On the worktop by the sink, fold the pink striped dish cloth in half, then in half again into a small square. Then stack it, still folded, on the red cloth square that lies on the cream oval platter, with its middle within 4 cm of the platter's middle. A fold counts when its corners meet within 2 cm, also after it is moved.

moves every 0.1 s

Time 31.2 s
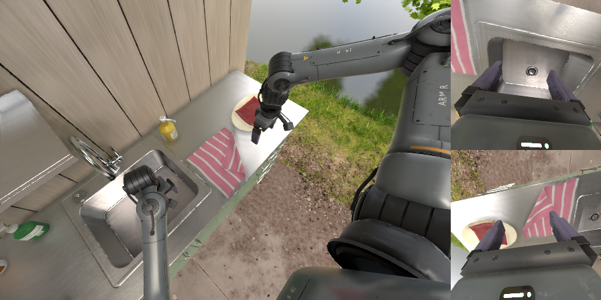C560 R539651355500600500432500427094e600548332 L443673294500600500432500427094e463640210

hold
R500497500 L500497500
R500490500e500491500 L500490500e500491500
R500482500e500482500 L500482500e500482500
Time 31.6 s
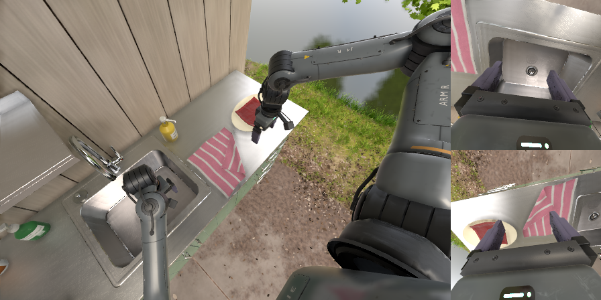C560 R539651355500600500432500427094e600549332 L443672294500600500432500427094e463642210

R499478500e500478500 L500478501e500478500
R500478500e500479500 L500479500e500479500
R500482500e499480500 L500482499e500480500
R500489500e499485501 L500488500e501485499
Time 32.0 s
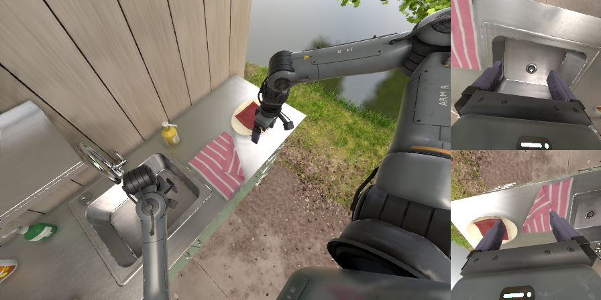C560 R539651355500600500432500427094e600549332 L443672294500600500432500427094e463641210

hold
hold
hold
hold
hold
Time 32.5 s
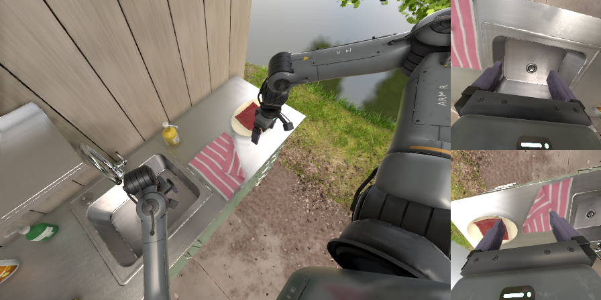C560 R539652355500600500432500427094e600548332 L443673294500600500432500427094e463640210

B500498500
B500492500
B501483500
B502473500
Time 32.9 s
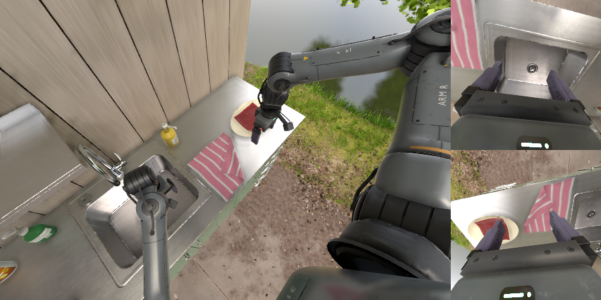C560 R539652355500600500432500427094e601548333 L442673294500600500432500427094e464640211

B502464500
R501499501 B502456500
B503448500
B503443499
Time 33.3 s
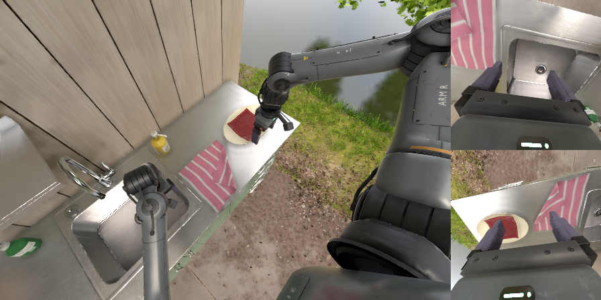C560 R539652355500600500432500427094e602548334 L442673294500600500432500427094e465640212

B503439499
B504436500
B504433500
B504433500
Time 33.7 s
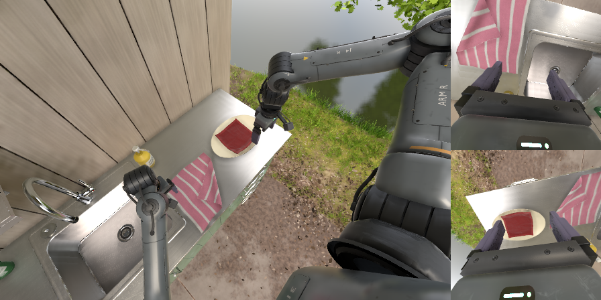C560 R539652355500600500432500427094e600548332 L442673294500600500432500427094e463640210

B504434500
B503437500
B503441500
B503445500
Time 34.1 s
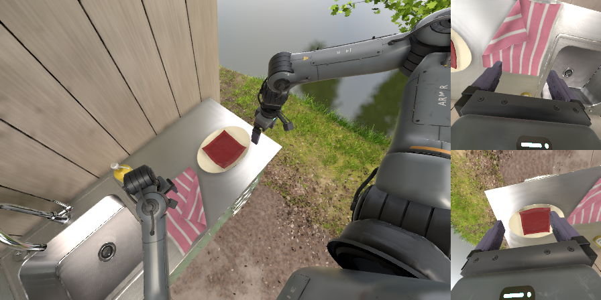C560 R539651355500600500432500427094e602548334 L443673294500600500432500427094e465640212

B503452499
B502460499
B502468500
B501476500
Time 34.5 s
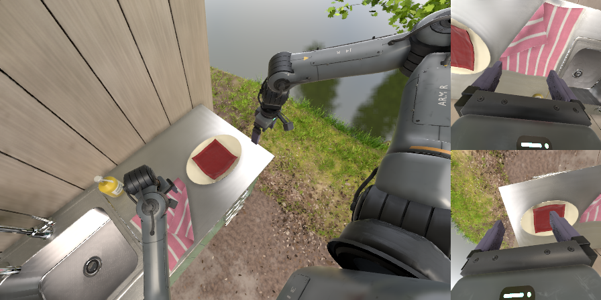C560 R539651355500600500432500427094e600548332 L443673294500600500432500427094e463640210

B501486500
B500495500
hold
hold
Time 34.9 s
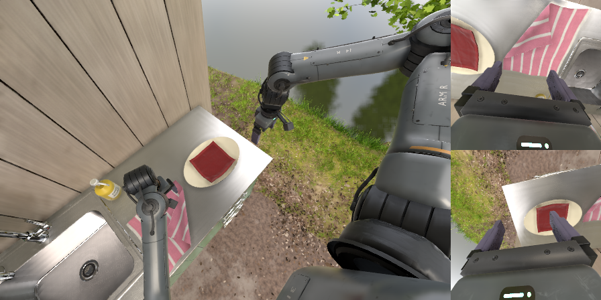C560 R539652355500600500432500427094e600548332 L442673294500600500432500427094e463640210

hold
hold
hold
L499500500500500501500
L495502502501501503500
